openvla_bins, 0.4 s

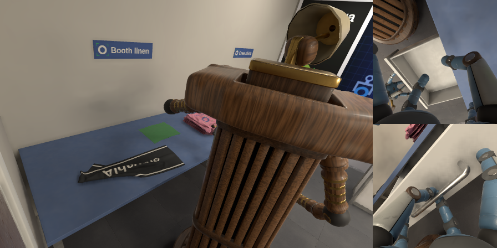R 542 416 1528, -69 -27 67, -3 94 35, 0, tips 0 -7 178, 116 0 177, 2 3 178, -116 0 177. L 271 138 1463, -14 87 47, -90 -31 31, 46, tips 0 33 179, 146 0 157, 0 -33 178, -146 0 157. Base. Camera 1703, 14 -87 -47

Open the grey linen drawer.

139 135 118 128 128 128 0 128 128 128 128 128 128 128 128 128 128 128 128 128 128 128 128 128 128 61 128 128 128 128 128 128 128 128 128 128 128 128 128 128 128
